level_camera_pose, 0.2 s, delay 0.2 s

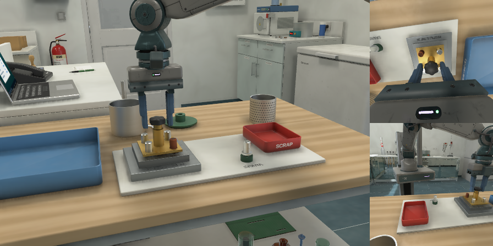R -67 224 701, 0 100 0, -97 0 -24, 44. Base. Camera 333, -1 31 95, 100 3 0
R483556425500600500403500476044 B500500500

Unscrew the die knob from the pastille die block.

R483556425500600500413500549044
